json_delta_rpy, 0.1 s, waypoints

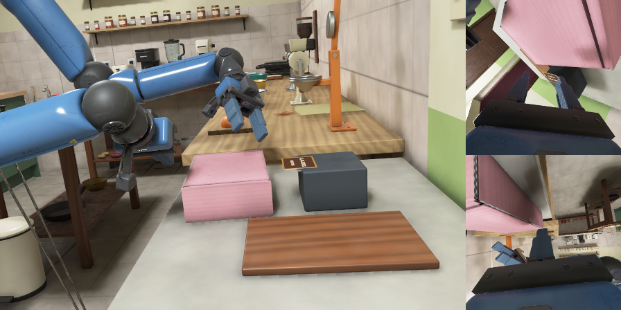R 429 -31 103, 22 80 -56, -97 23 -6, 0. L 597 23 130, 10 -82 -57, 77 43 -48, 54. Base. Camera 527 -826 293, 3 97 -25, 99 -6 -9

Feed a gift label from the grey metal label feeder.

{"right": {"position": {"x": 46.4, "y": -62.9, "z": 0.0}, "rotation": {"roll": -1.5, "pitch": -4.6, "yaw": -3.9}}, "left": {"position": {"x": 4.1, "y": -15.3, "z": 20.0}, "rotation": {"roll": -5.3, "pitch": 9.3, "yaw": 21.6}, "grip": 0.19}, "base": {"forward": 0.5, "left": -1.0, "turn_left": 0.0}}
